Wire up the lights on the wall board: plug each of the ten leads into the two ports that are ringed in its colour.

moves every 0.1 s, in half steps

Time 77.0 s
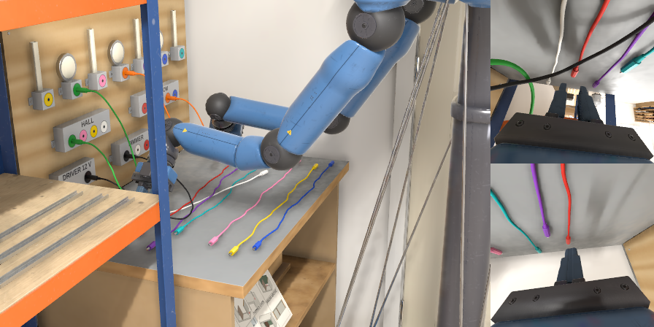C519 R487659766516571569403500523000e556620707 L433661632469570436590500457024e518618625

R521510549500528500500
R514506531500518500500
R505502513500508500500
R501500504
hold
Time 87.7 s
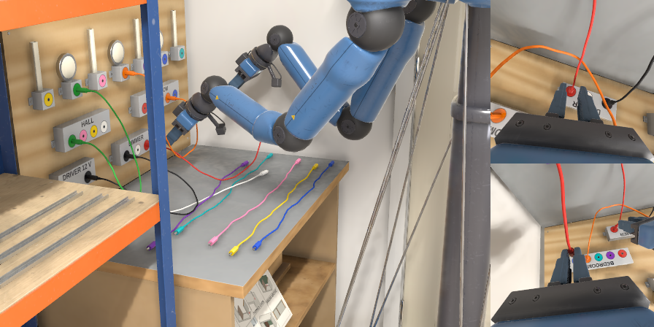C519 R484614759435571527462500408011e573627714 L443642728441571538462517409024e528614642

R492498470503500505500 L594492460
R483496443504502509500 L590494457
R473494421505502513500 L579494453
R470494408505500515500 L547492440498494502500
R469494402507498518500 L515492427493490503500
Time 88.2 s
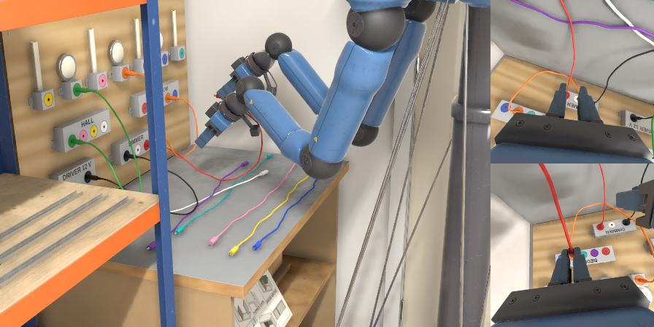C519 R479613742429563531461500408011e577630705 L467639714440571537463516408024e542626629

R469494402507498518500 L485492415491488502500
R468494406505500515500 L466492407491486504500
R474496419505500513500 L460492404491484504500
R480498437504500511500 L461490402491484504500
R489498465503500507500 L460490404491486504500
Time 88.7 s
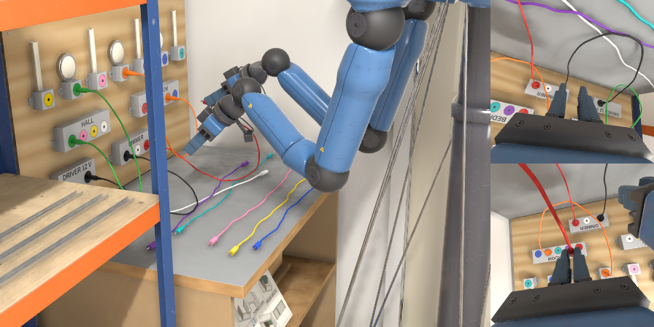C519 R471612719421551534461500408011e581632697 L459637688434571523475508403024e544630619

R495498487 L462490407491486502500
R499500496 L466490418491486502500
L469492430491488502500
L481496455494492501500
L492498478498496502500
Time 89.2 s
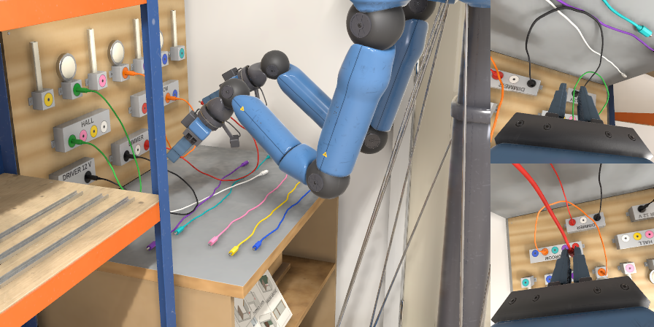C519 R471612717420550534461500408011e581632696 L450635668430571511485501401024e543631614

hold
hold
L500498500
hold
L500500500
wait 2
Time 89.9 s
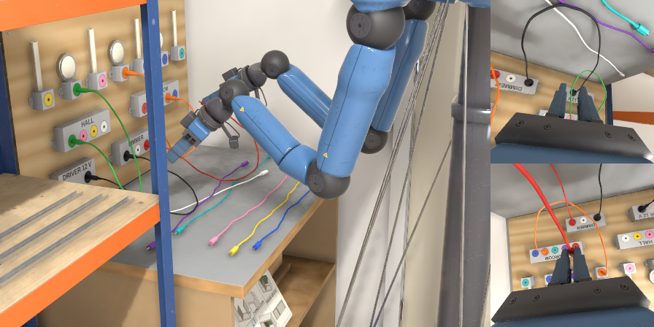C519 R471612717420550534461500408011e581632696 L450635667430571510486500401024e543631614

L502500502
hold
hold
hold
R484502507498500498500
R464506515497500493500
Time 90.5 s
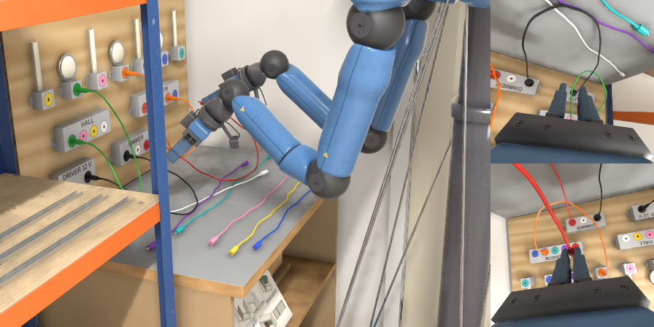C519 R469612718421551534461500408011e579631696 L450635667430571510486500401024e543631614

R449508522496498491500
R440512525494498489500
R438512526495500487500
R438510526495500487500
R438510524494500489500
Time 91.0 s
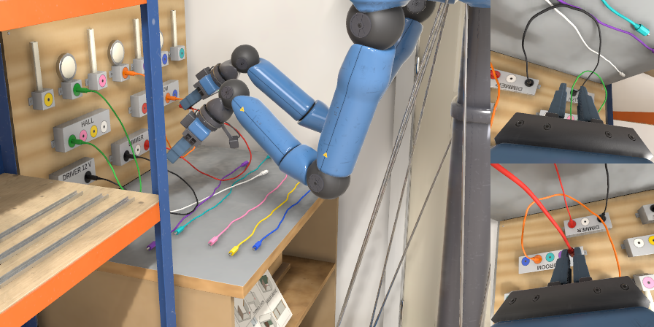C519 R453615725427561531461500408011e562624700 L450635667430571510486500401024e543631614

R440512527494500489500
R440512527494500489500
R442510523496500489500
R460506516498498491500
R478502510
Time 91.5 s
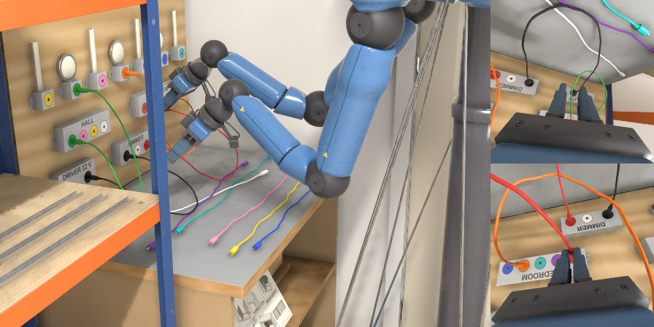C519 R437619731434570527462500408011e547614704 L450635667430571510486500401024e543631614

R491500504498500500500
hold
hold
hold
hold
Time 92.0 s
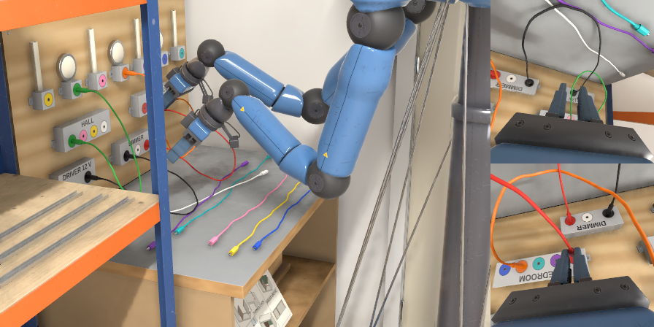C519 R436619732434570527462499408011e546613705 L450635667430571510486500401024e543631614

hold
R491500502
R482500507502500498500
R478498508
R478500508
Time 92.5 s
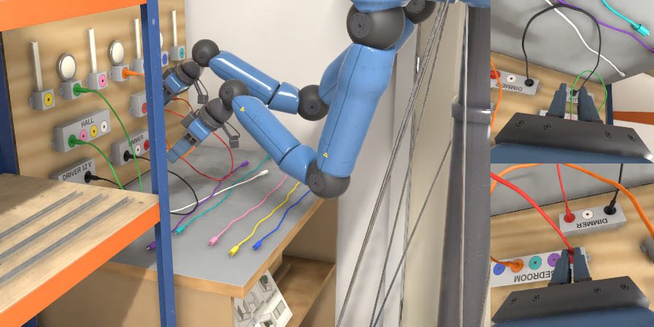C519 R432619733434570527462501408011e543610705 L450635667430571510486500401024e543631614

R480500508
R482498507
R482498509
R478498510
R478500510 L498500500
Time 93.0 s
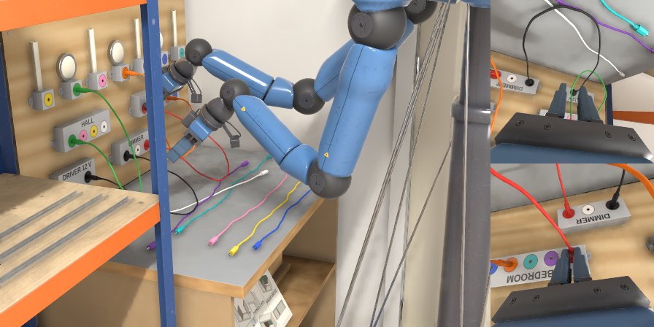C519 R428619735435571527462501408011e539606706 L450635667430570510486500401024e544631614

R480500510
R482500509
hold
hold
R491500502502500502500
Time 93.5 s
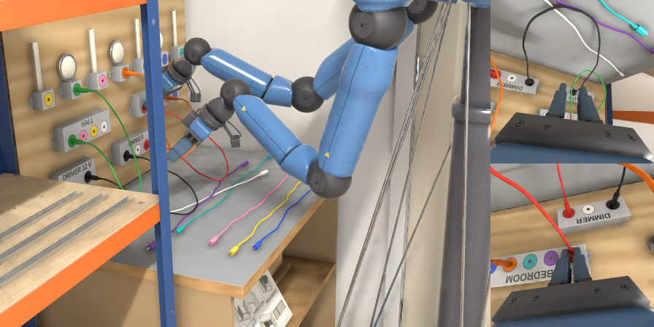C519 R428619735436572527462501408011e538605707 L450634667430570510486500401024e544631614

R500500498502500500513
R500500498
R500500498500500500500
hold
hold
